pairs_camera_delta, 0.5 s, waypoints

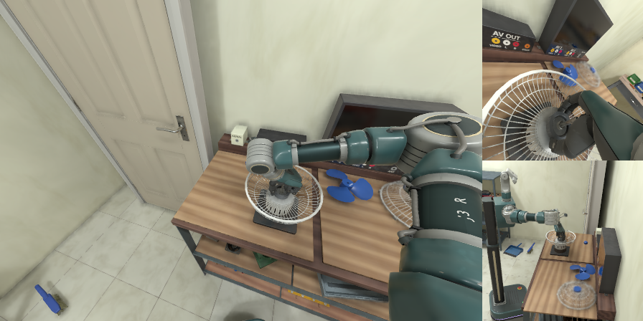R 144 104 564, 0 73 68, 96 -20 21, 48, tips 16 12 124, 24 75 126, 7 76 126, -10 43 56, -22 42 51. Base. Camera 593, 0 -74 -67

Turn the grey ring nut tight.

position x=+0 y=+0 z=-1 rotation rx=-0.2 ry=-10.5 rz=-9.5 grip=+16 thumb thumb_x=+0 thumb_y=-9 thumb_z=+0 index index_x=-1 index_y=+13 index_z=-1 middle middle_x=+0 middle_y=+12 middle_z=-1 ring ring_x=+0 ring_y=-2 ring_z=+4 little little_x=+1 little_y=-2 little_z=+2 | base forward=+0 left=+0 turn_left=+0.0
